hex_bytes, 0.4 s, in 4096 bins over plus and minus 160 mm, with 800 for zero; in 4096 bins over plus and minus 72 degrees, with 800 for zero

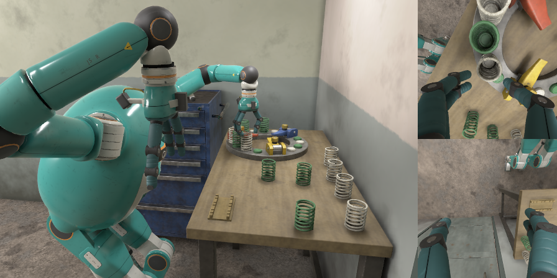R -85 217 525, 0 100 0, 17 0 98, 126, tips 0 -75 146, 12 74 147, -12 74 147. L 158 370 1229, 0 100 -1, 91 0 41, 56, tips 0 37 145, 12 -36 146, -12 -36 146. Base. Camera 1287, -1 31 95, 100 2 0

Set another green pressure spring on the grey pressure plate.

8008008008008008000008008008008008008008008008003407017B47F28008CA8C0800800800800800800800800800800800800
